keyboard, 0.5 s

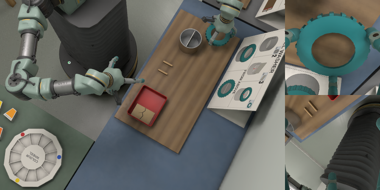R -84 1171 415, 34 86 38, -93 25 26, 142, tips 0 -82 147, 71 41 147, -71 41 147. L 364 1337 697, 1 100 0, -36 0 93, 108, tips 0 64 147, 53 -30 147, -53 -29 147. Base. Camera 1397, 0 96 28, 100 0 0

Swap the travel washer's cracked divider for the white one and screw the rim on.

L> a85 r46 s20 q13 x15
